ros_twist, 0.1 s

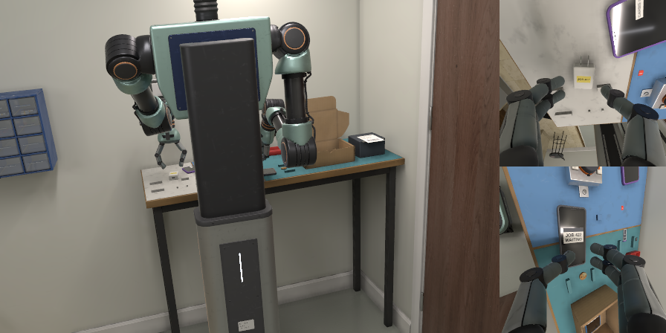R 443 -205 91, 50 13 -86, 87 0 50, 22, tips 0 -20 146, 12 19 147, -12 19 147. L 564 146 61, -18 2 -98, -13 -99 1, 53, tips 0 36 145, 12 -35 146, -12 -35 146. Base. Camera -1301 149 639, 93 -16 -32, -20 -98 -8

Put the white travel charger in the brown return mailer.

right_twist: {linear: {x: 0.000, y: 0.000, z: 0.000}, angular: {x: 0.00, y: 0.00, z: 0.00}}
right_gripper: {position: 0.022}
right_thumb: {thumb_x: 0.000, thumb_y: 0.000, thumb_z: 0.000}
right_index: {index_x: 0.000, index_y: 0.000, index_z: 0.000}
right_middle: {middle_x: 0.000, middle_y: 0.000, middle_z: 0.000}
left_twist: {linear: {x: -0.003, y: 0.001, z: -0.008}, angular: {x: 0.00, y: 0.00, z: 0.00}}
left_gripper: {position: 0.054}
left_thumb: {thumb_x: 0.000, thumb_y: 0.000, thumb_z: 0.000}
left_index: {index_x: 0.000, index_y: 0.000, index_z: 0.000}
left_middle: {middle_x: 0.000, middle_y: 0.000, middle_z: 0.000}
cmd_vel: {linear: {x: 0.000, y: 0.000}, angular: {z: 0.00}}
